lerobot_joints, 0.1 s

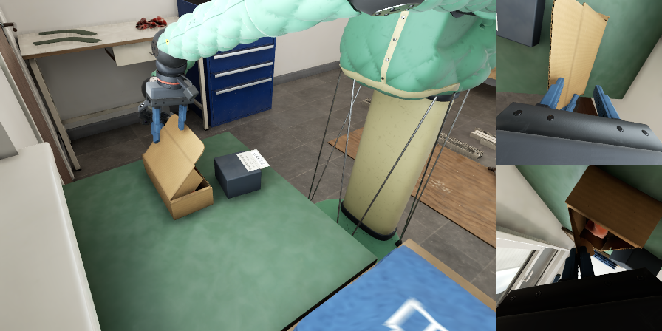R joints 39 62 -61 100 132 -34 -127, 758 -282 870, 33 85 -40, -72 -4 -69, 6. L joints 99 8 -114 93 88 -62 -5, 747 -189 960, 16 -6 -99, 99 -3 16, 56. Torso joints 747. Base. Camera 974 514 1374, -45 -65 -61, -83 56 1
{"right_j1.pos": 39.4, "right_j2.pos": 61.8, "right_j3.pos": -61.0, "right_j4.pos": 99.7, "right_j5.pos": 131.7, "right_j6.pos": -33.5, "right_j7.pos": -127.2, "right_grip.pos": 6, "left_j1.pos": 98.5, "left_j2.pos": 7.7, "left_j3.pos": -113.9, "left_j4.pos": 93.4, "left_j5.pos": 87.5, "left_j6.pos": -62.3, "left_j7.pos": -5.5, "left_grip.pos": 51, "t1.pos": 747.2, "forward.pos": 0.0, "left.pos": 0.0, "turn_left.pos": 0.0}

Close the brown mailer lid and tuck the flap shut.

{"right_j1.pos": 39.8, "right_j2.pos": 61.8, "right_j3.pos": -61.6, "right_j4.pos": 99.8, "right_j5.pos": 130.9, "right_j6.pos": -33.3, "right_j7.pos": -126.4, "right_grip.pos": 0, "left_j1.pos": 98.4, "left_j2.pos": 4.9, "left_j3.pos": -115.4, "left_j4.pos": 93.0, "left_j5.pos": 86.3, "left_j6.pos": -64.2, "left_j7.pos": -3.1, "left_grip.pos": 51, "t1.pos": 746.8, "forward.pos": 0.0, "left.pos": 0.0, "turn_left.pos": 0.0}
